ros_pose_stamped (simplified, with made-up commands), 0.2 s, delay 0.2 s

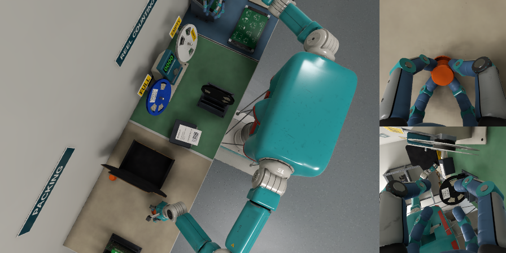R 506 -333 227, 3 95 -32, -83 -15 -53, 46, tips 0 -30 123, 29 0 123, 0 30 123, -30 0 123. L 358 619 22, 40 36 -84, 92 -14 37, 22, tips 0 19 121, 19 0 121, 0 -16 121, -17 0 121. Base. Camera 310 336 1279, 6 -13 -99, -91 -41 0
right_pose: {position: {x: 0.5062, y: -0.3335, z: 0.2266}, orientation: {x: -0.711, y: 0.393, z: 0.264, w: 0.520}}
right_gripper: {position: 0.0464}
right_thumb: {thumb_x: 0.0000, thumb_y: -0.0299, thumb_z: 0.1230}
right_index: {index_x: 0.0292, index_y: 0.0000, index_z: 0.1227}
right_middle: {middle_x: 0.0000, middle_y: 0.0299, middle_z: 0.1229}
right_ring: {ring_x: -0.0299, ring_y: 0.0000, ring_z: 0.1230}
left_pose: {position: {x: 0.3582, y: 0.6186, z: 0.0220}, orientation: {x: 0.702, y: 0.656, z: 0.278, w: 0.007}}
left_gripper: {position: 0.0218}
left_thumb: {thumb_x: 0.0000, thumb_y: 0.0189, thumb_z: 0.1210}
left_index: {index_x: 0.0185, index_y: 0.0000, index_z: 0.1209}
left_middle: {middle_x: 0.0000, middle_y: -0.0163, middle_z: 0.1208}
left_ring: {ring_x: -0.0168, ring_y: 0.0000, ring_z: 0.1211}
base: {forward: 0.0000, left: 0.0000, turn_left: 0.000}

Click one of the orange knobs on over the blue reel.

right_pose: {position: {x: 0.5066, y: -0.3329, z: 0.2265}, orientation: {x: -0.711, y: 0.393, z: 0.265, w: 0.520}}
right_thumb: {thumb_x: 0.0000, thumb_y: -0.0299, thumb_z: 0.1227}
right_index: {index_x: 0.0298, index_y: 0.0000, index_z: 0.1227}
right_middle: {middle_x: 0.0000, middle_y: 0.0305, middle_z: 0.1231}
right_ring: {ring_x: -0.0301, ring_y: 0.0000, ring_z: 0.1230}
left_pose: {position: {x: 0.3583, y: 0.6197, z: 0.0325}, orientation: {x: 0.702, y: 0.656, z: 0.278, w: 0.006}}
left_gripper: {position: 0.0045}
left_thumb: {thumb_x: 0.0000, thumb_y: -0.0085, thumb_z: 0.1017}
left_index: {index_x: -0.0198, index_y: 0.0000, index_z: 0.0878}
left_middle: {middle_x: 0.0000, middle_y: 0.0196, middle_z: 0.0912}
left_ring: {ring_x: 0.0193, ring_y: 0.0000, ring_z: 0.0913}
